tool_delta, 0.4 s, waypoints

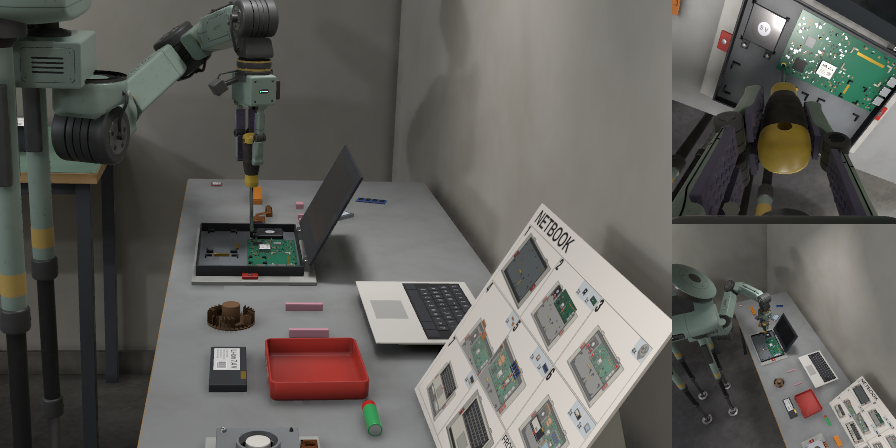R -139 404 1865, 0 100 0, 50 0 -87, 31. Base. Camera 592, 1 28 96, 100 -4 0

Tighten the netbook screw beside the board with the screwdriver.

R499498502500500603491 B500500500
